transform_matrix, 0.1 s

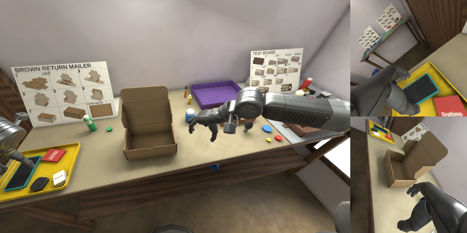R 422 -213 117, 0 0 -100, 71 70 0, 74, tips 15 2 124, 24 91 126, 6 91 125, -10 40 66, -22 39 59. L 472 497 48, 0 0 -100, 0 -100 0, 77, tips 15 -1 125, 24 -93 125, 7 -93 125, -10 -40 66, -21 -39 60. Base. Camera 115 -19 540, 70 -18 -69, -23 -97 2
right matrix: -0.702 0.712 -0.003 0.422 0.712 0.702 0.000 -0.213 0.002 -0.002 -1.000 0.117; gripper: 0.074; thumb: 0.015 0.002 0.124; index: 0.024 0.091 0.126; middle: 0.006 0.091 0.125; ring: -0.010 0.040 0.066; little: -0.022 0.039 0.059
left matrix: 1.000 -0.004 0.001 0.472 -0.004 -1.000 0.001 0.497 0.001 -0.001 -1.000 0.048; gripper: 0.077; thumb: 0.015 -0.001 0.125; index: 0.024 -0.093 0.125; middle: 0.007 -0.093 0.125; ring: -0.010 -0.040 0.066; little: -0.021 -0.039 0.060
base: 0.000 0.000 0.000

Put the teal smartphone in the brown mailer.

right matrix: -0.702 0.712 -0.003 0.422 0.712 0.702 0.001 -0.213 0.003 -0.001 -1.000 0.117; little: -0.021 0.039 0.059
left matrix: 1.000 -0.006 0.001 0.472 -0.006 -1.000 0.000 0.495 0.001 0.000 -1.000 0.030; index: 0.024 -0.092 0.125
